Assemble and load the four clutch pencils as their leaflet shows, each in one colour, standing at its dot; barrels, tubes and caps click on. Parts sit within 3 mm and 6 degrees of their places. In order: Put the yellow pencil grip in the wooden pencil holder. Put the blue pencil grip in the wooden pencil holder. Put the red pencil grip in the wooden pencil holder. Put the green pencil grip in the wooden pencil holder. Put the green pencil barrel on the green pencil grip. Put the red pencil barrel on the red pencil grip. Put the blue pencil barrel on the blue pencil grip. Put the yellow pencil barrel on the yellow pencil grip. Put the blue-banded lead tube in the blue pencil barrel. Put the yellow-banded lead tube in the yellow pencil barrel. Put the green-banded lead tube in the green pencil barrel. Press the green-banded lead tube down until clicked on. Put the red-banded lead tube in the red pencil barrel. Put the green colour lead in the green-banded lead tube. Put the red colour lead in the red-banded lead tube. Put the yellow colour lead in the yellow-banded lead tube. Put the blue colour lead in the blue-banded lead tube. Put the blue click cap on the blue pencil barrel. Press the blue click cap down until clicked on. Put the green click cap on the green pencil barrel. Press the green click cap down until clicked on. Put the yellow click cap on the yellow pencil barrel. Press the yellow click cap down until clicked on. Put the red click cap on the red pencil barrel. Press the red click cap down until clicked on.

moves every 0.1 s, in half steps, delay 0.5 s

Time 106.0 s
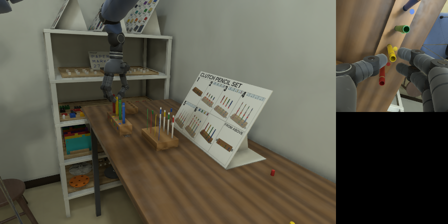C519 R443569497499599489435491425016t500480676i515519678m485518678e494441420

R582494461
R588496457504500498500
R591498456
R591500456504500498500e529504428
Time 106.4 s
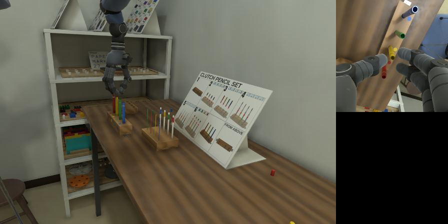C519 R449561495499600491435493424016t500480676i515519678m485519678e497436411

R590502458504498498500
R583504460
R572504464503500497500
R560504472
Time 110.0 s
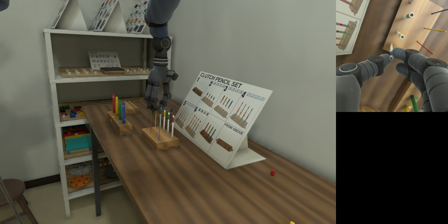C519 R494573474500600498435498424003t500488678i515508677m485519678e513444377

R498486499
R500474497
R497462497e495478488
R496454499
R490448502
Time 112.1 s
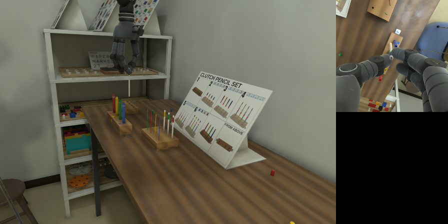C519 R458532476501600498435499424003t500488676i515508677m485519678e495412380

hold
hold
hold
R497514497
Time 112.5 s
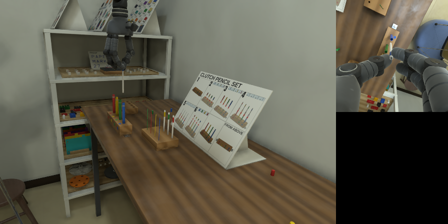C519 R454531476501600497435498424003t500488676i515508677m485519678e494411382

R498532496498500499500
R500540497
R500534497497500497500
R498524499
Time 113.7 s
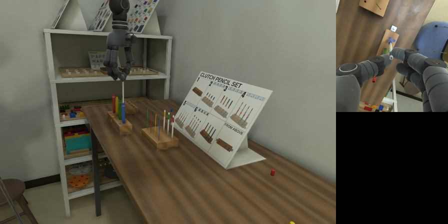C519 R454542475502600495435497424003t500488676i515508677m485519678e497418386

R497558500e516536518
R497556500501500498500e513534519
R497546500e511532515
R497538500e512530510
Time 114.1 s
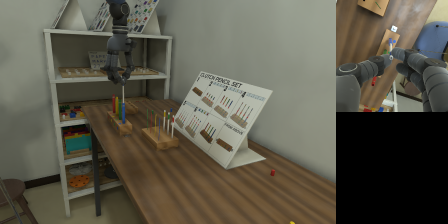C519 R454550475502600495435497424003t500488676i515508677m485519678e499422389

R497526500e510524506
R497514500e506514502
hold
hold
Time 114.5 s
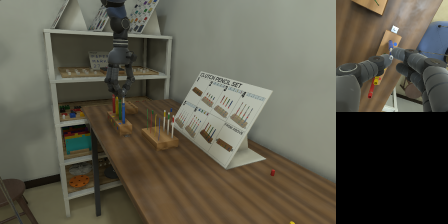C519 R454561475502600495435498424003t500488676i515508677m485519678e501428394

hold
hold
Rt500487499i500512501
Rt500490497i500511500
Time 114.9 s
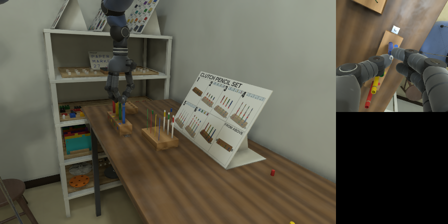C519 R454566475502600496435498424003t500488676i515508677m485519678e502431395

Rt500491497i500511501
Rt500495500i500507501
Rt500498502i500502501
Rt500500503i500499501
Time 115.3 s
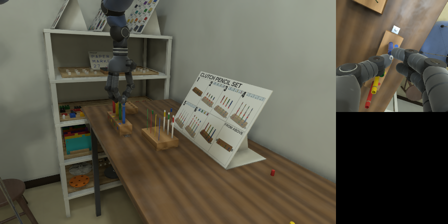C519 R454566475502600496435498424003t500488676i515508677m485519678e502431395

Ri500498500
hold
hold
hold
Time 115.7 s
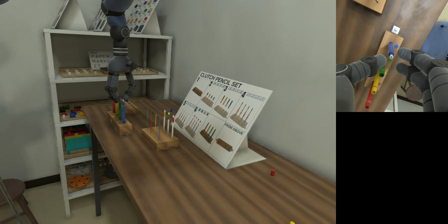C519 R454566475502600496435498424020t500477674i515520678m485519678e502431395

R497486500
R497474500
R499470507
R500474513
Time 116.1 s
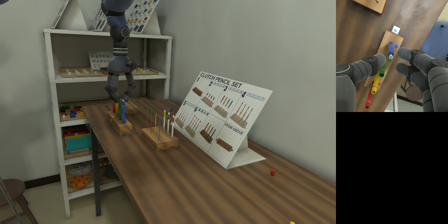C519 R454566475502600496435498424019t500477676i515519678m485519678e502431395

R503484521
R506494524
R504504517
R499508507
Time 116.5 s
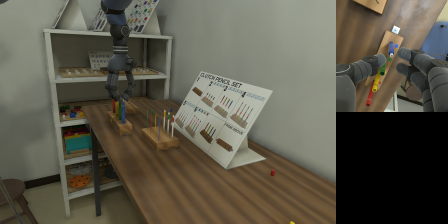C519 R455563475502600496435498424019t500478676i515519678m485519678e501429394

R496508502
R496506499
hold
Ri500501501
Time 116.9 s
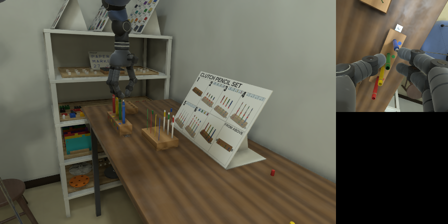C519 R456561479502600496435498424019t500478676i515519678m485519678e500429396

Ri500502502
Ri500503502
R497498500i500501500
R499490502t500503499i500498499m500498499
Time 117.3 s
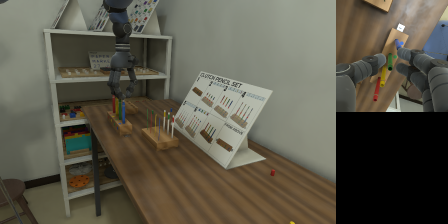C519 R456562480502600496435498424018t500478676i515518677m485519678e500430396

R500478503t500506498i500496498m500495498e498490493
R506468500t500508497i500494498m500494498e499482483
R512466495t500506498e502484476
R532478487t500497502i500504502m500504502e510494466
R549494481502500501500m500505502e516504459
R567504476
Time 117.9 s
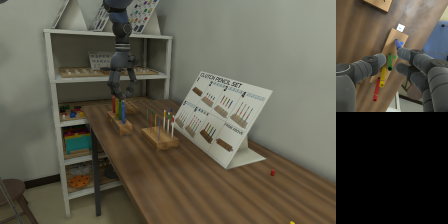C519 R456560480502600496435498424014t500480676i515516677m485517677e500428396

R580508470
R589510468500502500500i500501500
R592512468e523518444
R585512470e520516449
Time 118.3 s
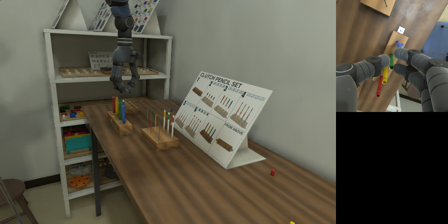C519 R461556478502600496435498424010t500483675i515515677m485515677e501426389

R574510474501500498500e516514456
R559508476e514514465
R547508482e511514475
R534512487500500500500e510518485
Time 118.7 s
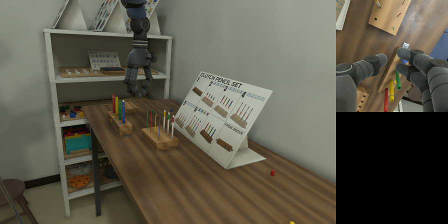C519 R479558472500600497435498424016t500480677i515518678m485518678e506429377

R525516492e508516491
R514514496
R503508497
hold
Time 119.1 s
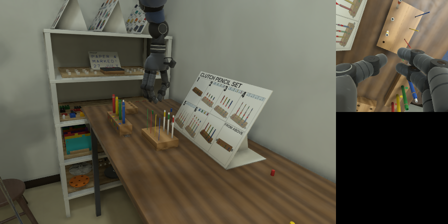C519 R495561467500600497435498424016t500480677i515519678m485518678e509432369

hold
R496498502
hold
hold
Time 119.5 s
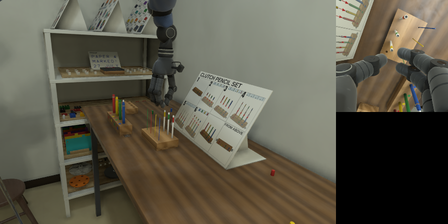C519 R499565465499600497434498424016t500480677i515519678m485518678e510434368

R497496500
hold
hold
R497496500
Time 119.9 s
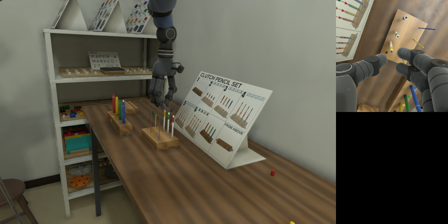C519 R499565465500600497435498424016t500480677i515519678m485518678e510434368

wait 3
R497508500
R498520499
R498528499
R498528499
R496526499
R496520499501500498500
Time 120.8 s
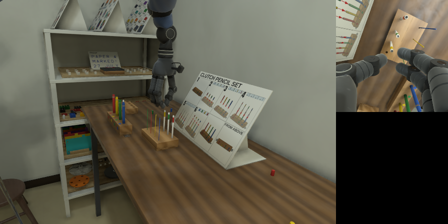C519 R499565465500600497435498424016t500480677i515519678m485518678e510434368

hold
R498500499
hold
hold
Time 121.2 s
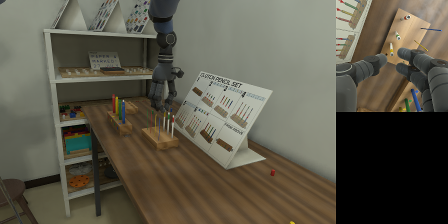C519 R499571465500600497434498424016t500480677i515519678m485518678e512438370

Rt500508500i500490498
hold
hold
hold
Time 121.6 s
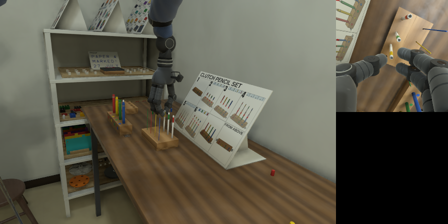C519 R499573465500600498435499424016t500480677i515519678m485518678e512439369

Ri500498500
Rt500502499i500497500
Ri500496500
Rt500503499i500495500
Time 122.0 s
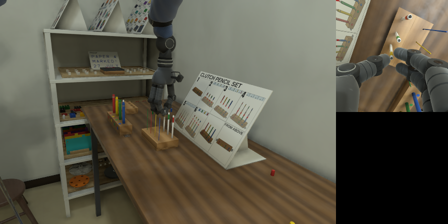C519 R499573465500600498435499424005t500487677i515510677m485518678e512439369

Ri500495499
Rt500503499
Ri500496497
hold
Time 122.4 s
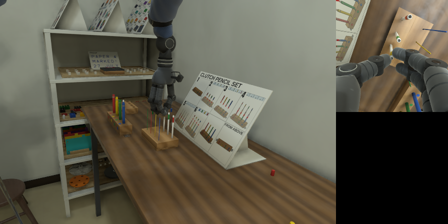C519 R499573465500600498434499424003t500488677i515509677m485518678e512439369

R497496500
R497486503
R496474505
R496462505
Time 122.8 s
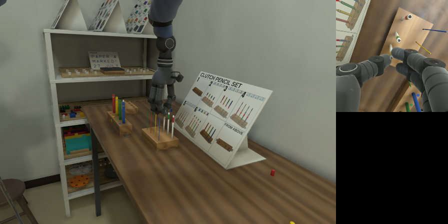C519 R499573465500600498434499424003t500488677i515507677m485518678e512439369

R495454503e490474497
R491450505
R481450510
R462454520
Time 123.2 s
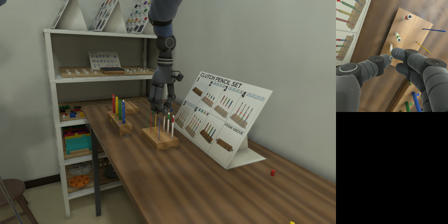C519 R499571465500600498434499424003t500488677i515507676m485518678e512438369

R445458532
R428456542
R417452546e475472552
R411450548e469466555
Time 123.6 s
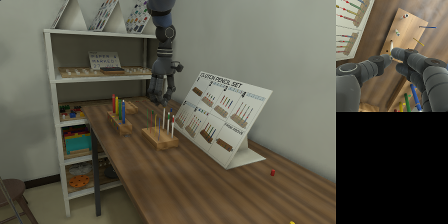C519 R497561467500600498434499424003t500488677i515507676m485518678e509432368

R411448550
R411448551499498502500
R412448549
R412450549e464472553
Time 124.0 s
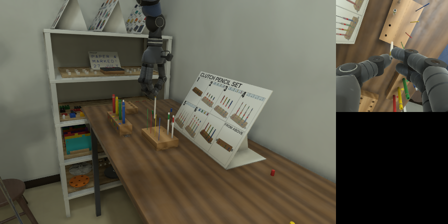C519 R484552474501600498434499424003t500488677i515507676m485518678e505426376

R412450549e461472553
R419454544e465476549
R430460537e471482541
R445468532e476488532
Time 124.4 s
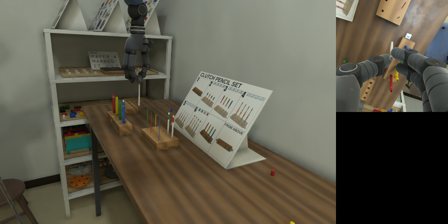C519 R466542484501600497435498424003t500488677i515507676m485518678e498419388

R455476525e481492526
R463488519
R470496514
R482504509
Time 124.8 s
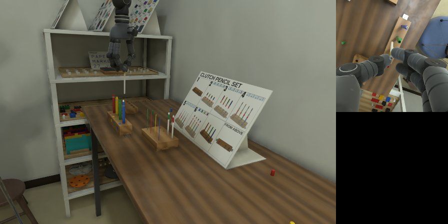C519 R450533493501600497435498424003t500488677i515507676m485518678e489413399

R492504504
hold
hold
hold
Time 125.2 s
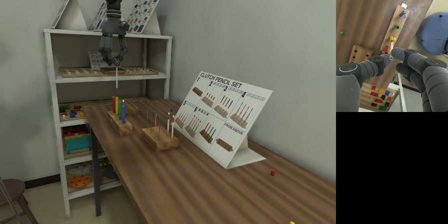C519 R442530498501600497435498424003t500488677i515507676m485518678e485412404

hold
hold
R497500500
hold
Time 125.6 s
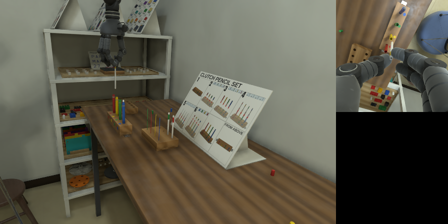C519 R441531498500600497435498424003t500488677i515507676m485518678e485412405

hold
hold
R498516499504500498500
R501534496505500497500
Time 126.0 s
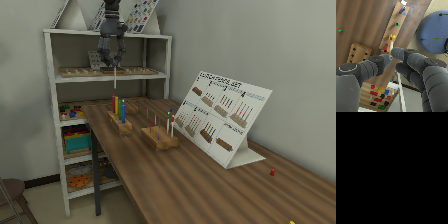C519 R441531498500600497435498424003t500488677i515507676m485518678e485412405

R501542493
R500534494504500498500
R498524496
R497518497
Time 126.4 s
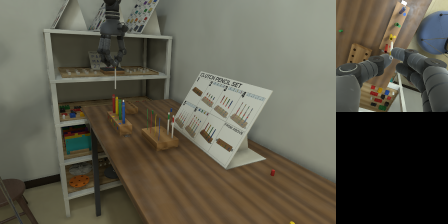C519 R441534498501600499435500424003t500488677i515507676m485518678e486413405

R497516500
R497520500e502510510
R497530500
R497544500
